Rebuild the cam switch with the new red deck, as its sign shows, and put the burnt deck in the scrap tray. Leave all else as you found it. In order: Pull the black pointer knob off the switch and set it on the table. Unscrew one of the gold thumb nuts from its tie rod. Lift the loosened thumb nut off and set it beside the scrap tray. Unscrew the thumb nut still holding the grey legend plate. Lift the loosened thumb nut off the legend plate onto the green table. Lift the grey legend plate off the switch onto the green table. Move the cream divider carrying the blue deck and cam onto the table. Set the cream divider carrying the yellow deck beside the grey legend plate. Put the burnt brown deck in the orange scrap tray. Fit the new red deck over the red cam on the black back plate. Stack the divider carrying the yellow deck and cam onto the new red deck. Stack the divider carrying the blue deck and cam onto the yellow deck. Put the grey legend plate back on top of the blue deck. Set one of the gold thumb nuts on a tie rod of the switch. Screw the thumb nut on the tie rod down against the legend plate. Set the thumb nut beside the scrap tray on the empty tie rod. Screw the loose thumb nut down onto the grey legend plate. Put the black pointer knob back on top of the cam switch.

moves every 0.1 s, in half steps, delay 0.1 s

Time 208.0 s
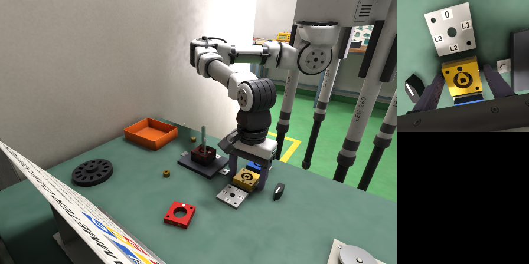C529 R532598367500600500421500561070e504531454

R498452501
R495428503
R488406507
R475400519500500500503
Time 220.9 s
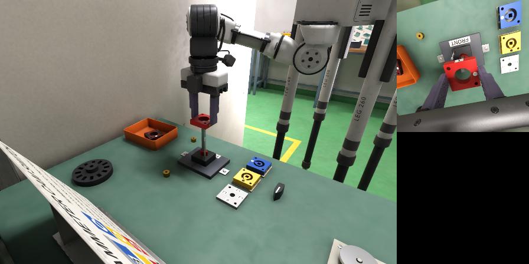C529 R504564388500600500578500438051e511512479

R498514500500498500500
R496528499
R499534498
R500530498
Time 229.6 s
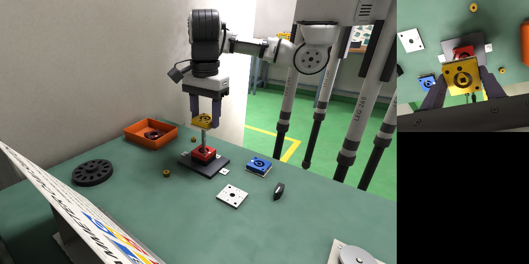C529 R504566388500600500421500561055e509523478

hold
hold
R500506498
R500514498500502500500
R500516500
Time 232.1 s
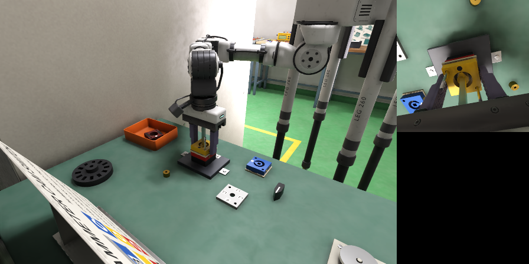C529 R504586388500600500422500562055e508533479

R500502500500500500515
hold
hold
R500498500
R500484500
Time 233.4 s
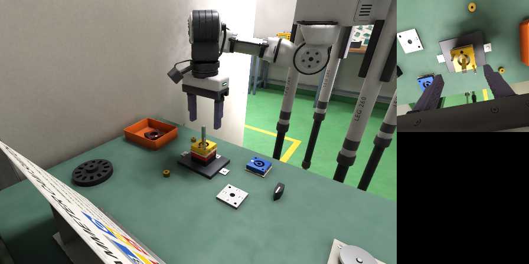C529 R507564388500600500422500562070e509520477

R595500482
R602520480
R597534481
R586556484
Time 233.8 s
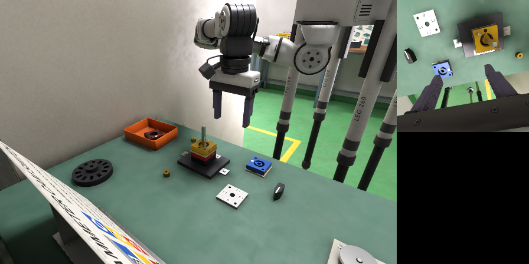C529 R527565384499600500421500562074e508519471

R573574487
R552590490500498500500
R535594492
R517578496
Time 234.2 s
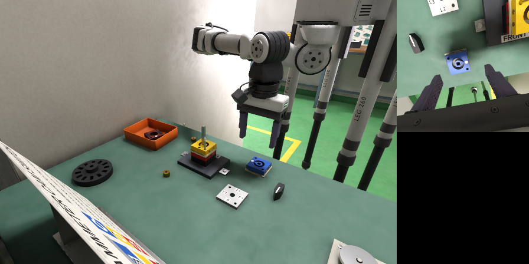C529 R541582382499600500421499561074e506526465

R506556499
R502528500
hold
R500500500
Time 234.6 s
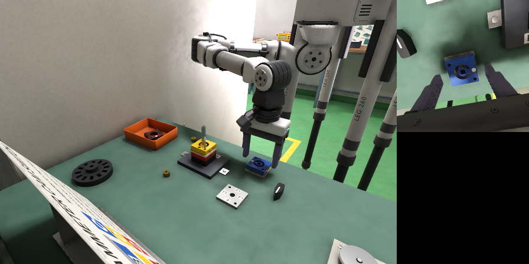C529 R543592382500600500421500561074e505530464

hold
R498502500
R498514500
R500528500
R500530498
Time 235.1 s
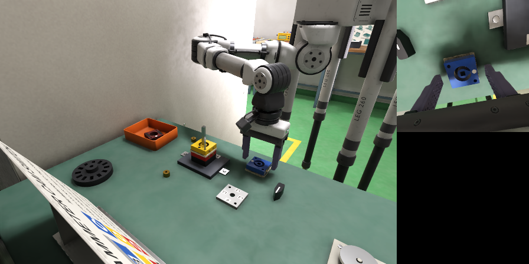C529 R542595381500600500421500561074e505531464

R500524498
R500514500
hold
hold
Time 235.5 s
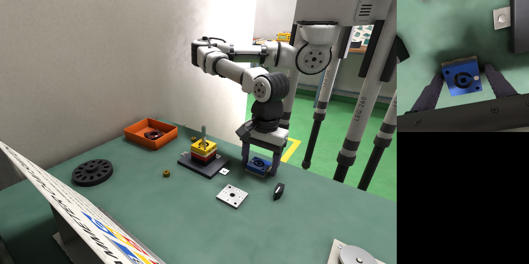C529 R542598381500600500421500561074e505533464

hold
R500498500500500500460
R500498500500500500460
R500500500500500500460
R500500500500500500460
R500500500500500500460
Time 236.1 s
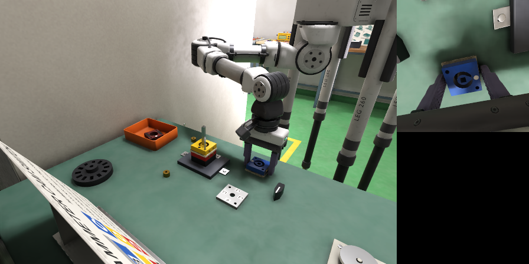C529 R542598381500600500421500561055e505533464

R500500500500500500490
R500494500500500498490
R500484500500500498490e499504504
R496460499
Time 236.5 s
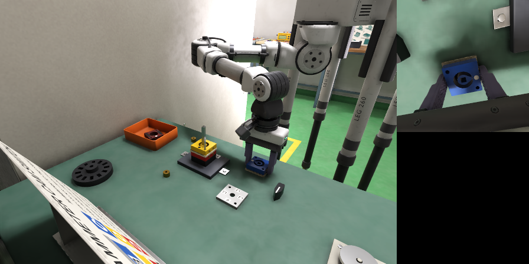C529 R543597381500600500421500561055e505533464

R492434500
R483414504
R471404507
R452410511
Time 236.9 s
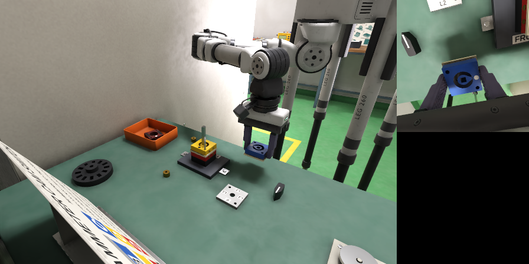C529 R540582382500600500421500561055e505527465

R433424512
R416442515
R405460518
R403478519
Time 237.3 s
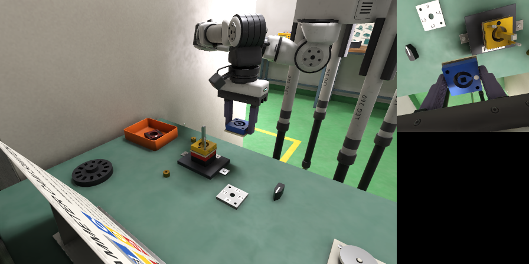C529 R522566385501600500421500561055e508520474

R405492520
R420500515500502502500
R446504511
R470504505
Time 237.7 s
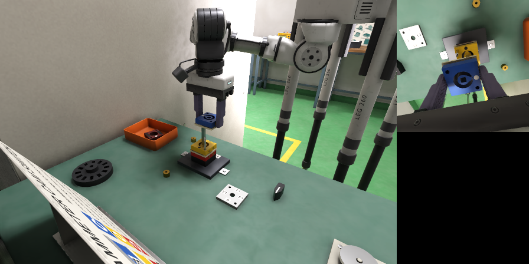C529 R506565388500600500421500562055e509521477

hold
R498500500
hold
hold
R502506500
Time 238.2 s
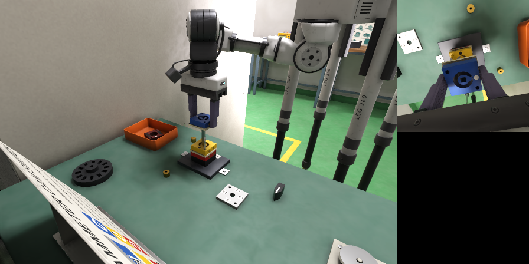C529 R504566388500600500421500562055e509521478

R502512500
R502516500
R500516500
R500518502
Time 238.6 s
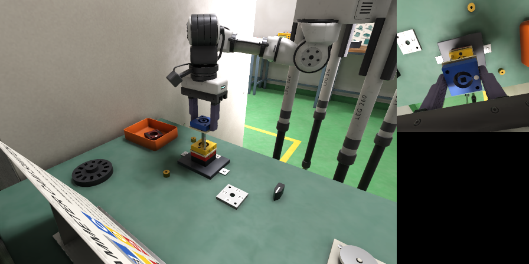C529 R504568388500600500421500562055e509522478

R500520502
R502518500
R500514498
R500512500
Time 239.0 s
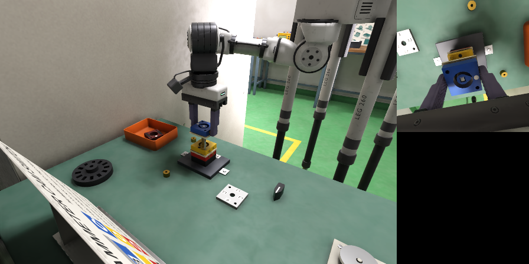C529 R504572388500600500421500562055e509524479

R500512500
hold
hold
hold
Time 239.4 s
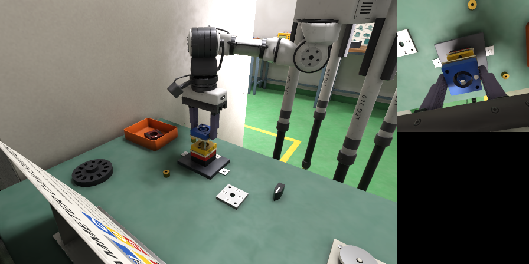C529 R504574388500600500421500562055e509526479

R500512500
R500526500
R500532500
R500530500
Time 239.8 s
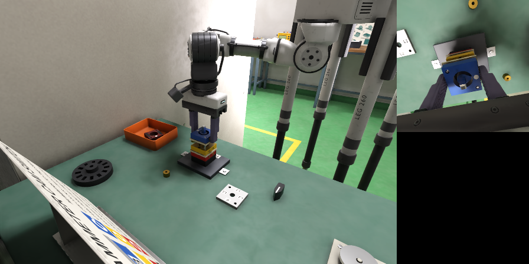C529 R504579388500600500421500562055e509528479

R500522500
R500512500
R500504500
hold
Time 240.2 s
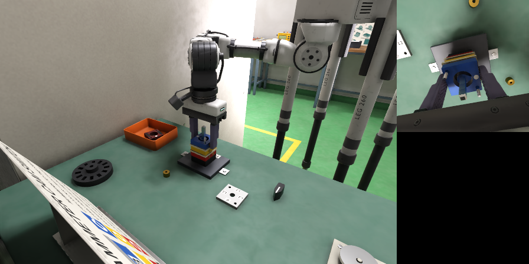C529 R504582388500600500422500562055e508529479

hold
R500502500500500498515
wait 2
R500498500
R500478500
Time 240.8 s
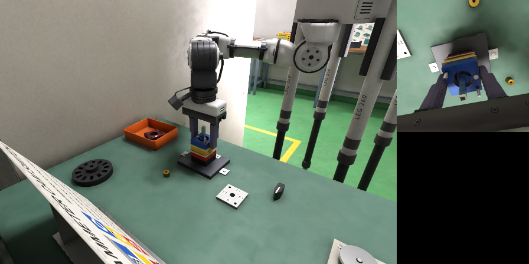C529 R504582388500600500421500562060e508529479

R500454500
R500430500
R501416496500500500504
R510430478
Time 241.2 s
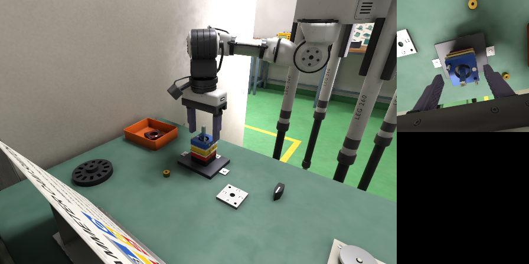C529 R504573388500600500422500562070e509525479

R521458456
R532486428
R540506411
R544526406
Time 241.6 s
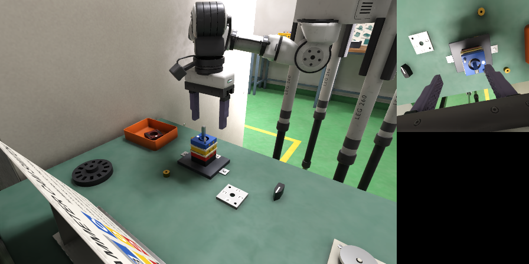C529 R508563380500600500422500562074e507518469

R543544410
R535564422
R530580437
R521594456
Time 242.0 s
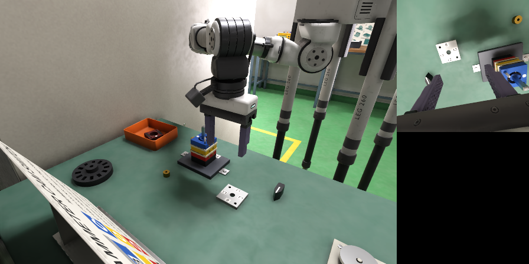C529 R518574359500600501422500562074e505523447

R513598472
R508582485
R503556495
R500528498
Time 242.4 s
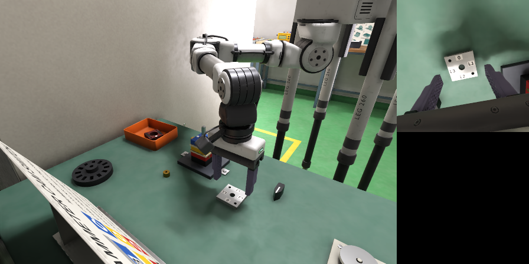C529 R521591354501600501422500562074e505530443

R500510500
hold
hold
R500506500
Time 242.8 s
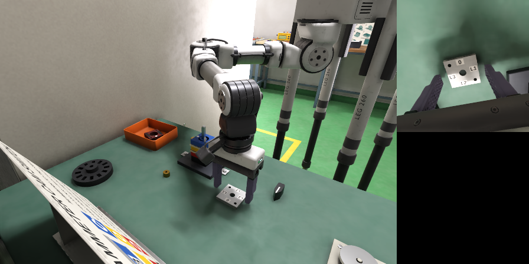C529 R521594354500600500422500562074e505532443

R502514500
R502518500
R500514500
R500508500
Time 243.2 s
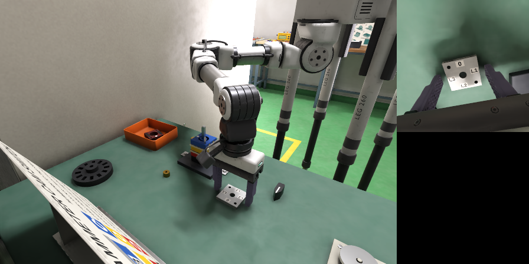C529 R521597354500600500422500562074e505533443

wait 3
R500500500500500500460
R500500500500500500460
R500500500500500500460
hold
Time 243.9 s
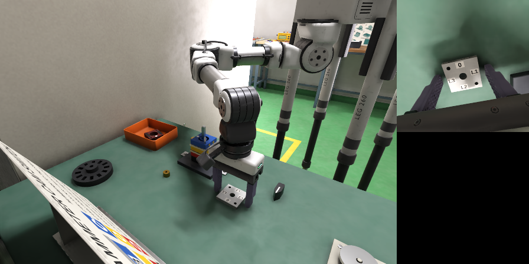C529 R521598354500600500422500562067e505534443

R500500500500500500460
R500500500500500500460
R500500500500500500490
R500500500500500500490
R500494500500500500490
R500482500
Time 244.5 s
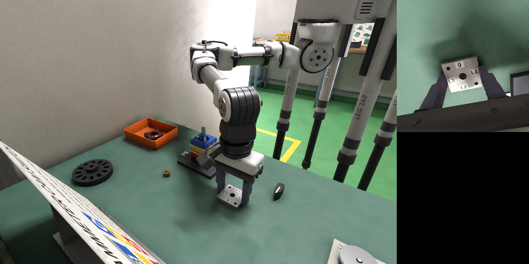C529 R521597354500600500422500562055e505533443

R498458501
R497430505
R492412515e500466516
R488408526e501460529
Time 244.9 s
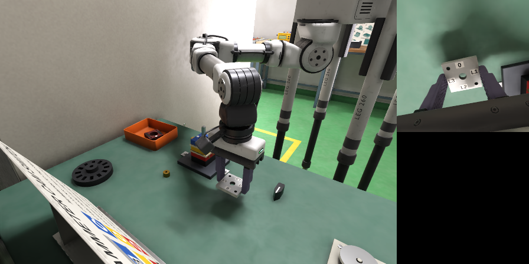C529 R520587354500600500421500562055e505529444

R479416542e502460544
R474426557e503466556
R466444570
R462462579
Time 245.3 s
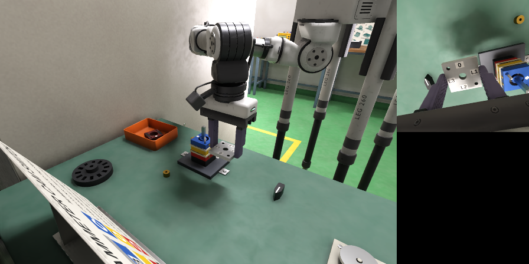C529 R515569366500600500421500562055e505520457

R459476585
R458488589
R465496578
R474502555
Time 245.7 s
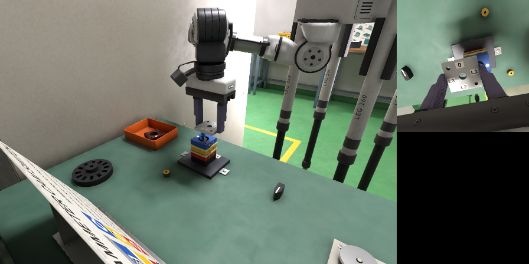C529 R506565384500600500421500562055e508520474

R486504532
hold
hold
R498500500
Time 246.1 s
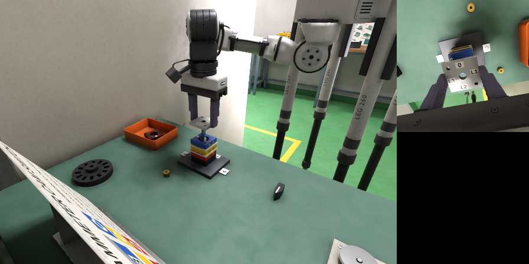C529 R504566388500600500421500562055e509521478

hold
R500504500
R500510500
R500518500
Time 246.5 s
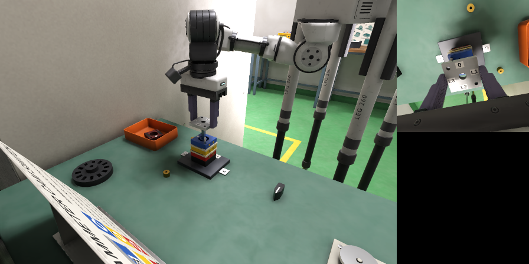C529 R504566388500600500421500562055e509521478

R500522500
R500524500
R500520500
R502516500
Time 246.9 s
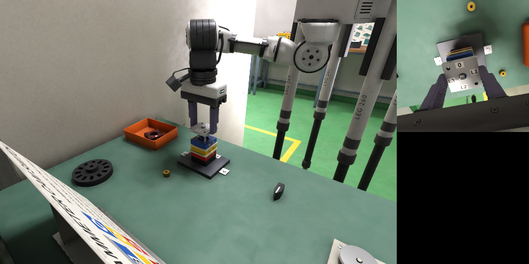C529 R504571388500600500421500562055e509524478

R500514500
R500510500
hold
hold
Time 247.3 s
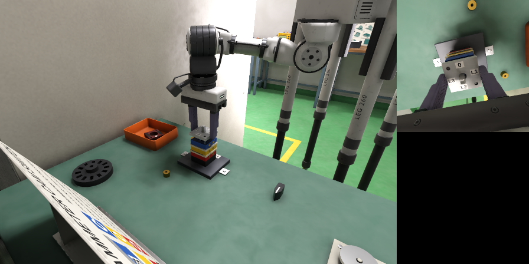C529 R504574388500600500421500562055e509525479

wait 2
R500510500
R500520500
R500520500
R500512500
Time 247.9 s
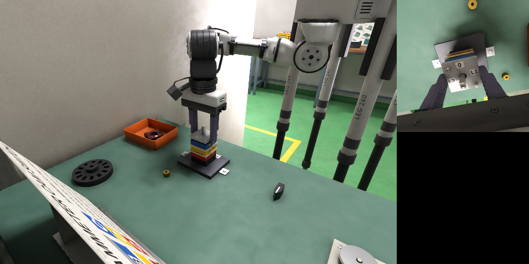C529 R504577388500600500421500562055e509526479

R500506500
hold
hold
R500502500500500500515
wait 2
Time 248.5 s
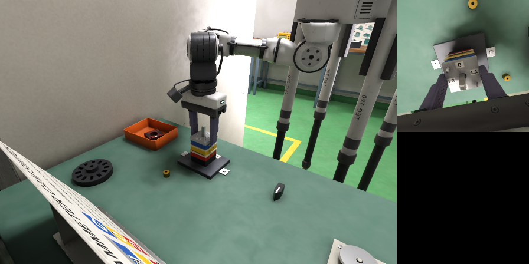C529 R504577388500600500421500562055e509526479

hold
hold
hold
R500490500
R500474500
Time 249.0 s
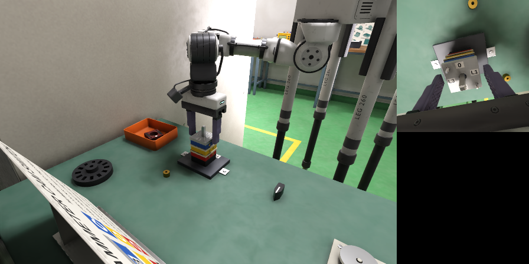C529 R504577388500600500421500562070e509526479

R500456500
R500444500
R496444499500514500491
R493458496500540500500
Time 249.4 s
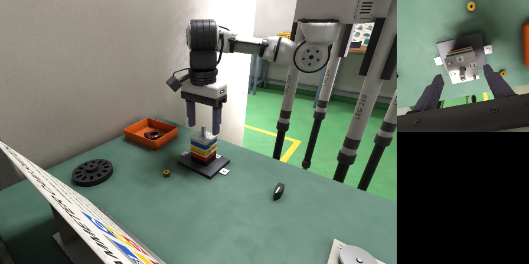C529 R504567388500600500422500563070e509520478

R484476490500570500500
R471488483500592500500
R460496478500604500500
R456502477502608500500
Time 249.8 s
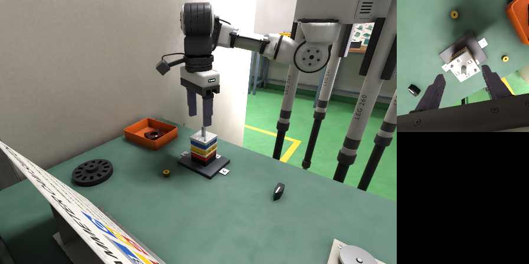C529 R499562386501600500466500594061e509515475

R456508477501608502500
R458514477500608502500
R460520478500608502500
R462524478500608500500
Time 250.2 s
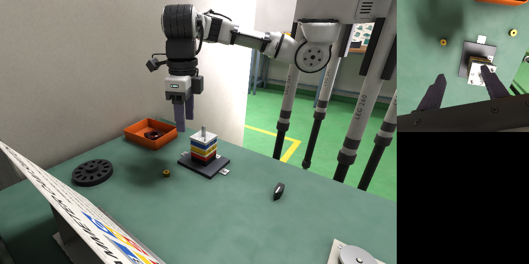C529 R491564381500600500535500594061e508513470

R466532479500608500500
R467540482501610502500
R471548485501610502500
R475558486500608502500
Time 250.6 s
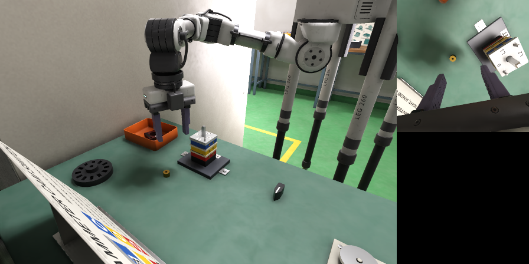C529 R484571377500600500592500540061e508512464

R480570489500604500500
R486580490500600500500
R491574494500584500500
R497554497500556502500
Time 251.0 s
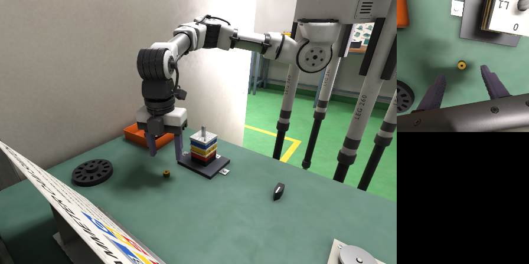C529 R479587374501600500590499457061e506518460

R498530500500530502500
R500512500500512500500
hold
hold
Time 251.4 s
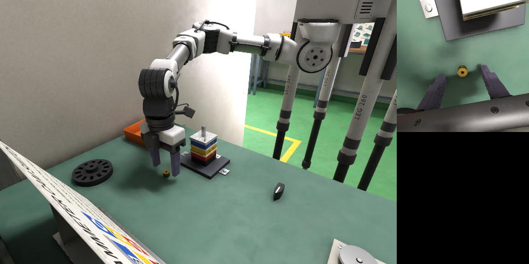C529 R479593374500600500580500440061e506520459

hold
R501514502500500500475
R501526502
R500522500
